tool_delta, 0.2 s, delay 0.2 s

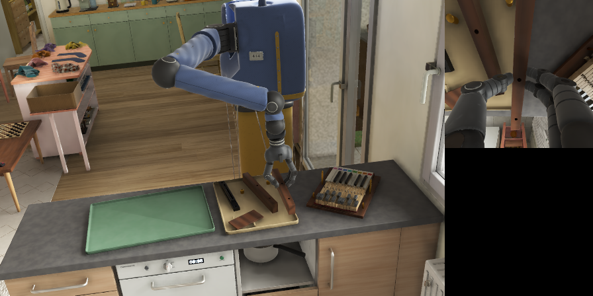R 160 1034 1675, 7 100 0, 99 -7 14, 19, tips 0 -21 176, 15 21 178, -15 21 178. Base. Camera 1131, -4 45 89, 100 8 0

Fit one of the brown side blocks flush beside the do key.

R500502483500500500485t500529486i500478491m500477491 B500500500
